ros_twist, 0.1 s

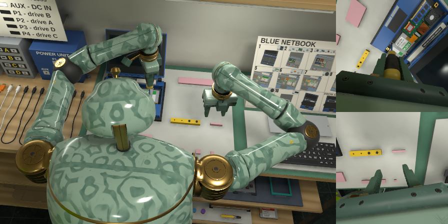R 419 -268 971, 6 2 -100, 17 -98 -1, 52. L 519 -12 1011, 0 1 -100, 92 39 0, 29. Base. Camera -246 -124 1842, 60 3 -80, 8 -100 3

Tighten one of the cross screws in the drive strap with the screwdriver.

right_twist: {linear: {x: 0.000, y: 0.000, z: 0.000}, angular: {x: 0.00, y: 0.00, z: 0.00}}
right_gripper: {position: 0.052}
left_twist: {linear: {x: 0.007, y: 0.000, z: 0.009}, angular: {x: 0.00, y: 0.02, z: 0.12}}
left_gripper: {position: 0.000}
cmd_vel: {linear: {x: 0.000, y: 0.000}, angular: {z: 0.00}}
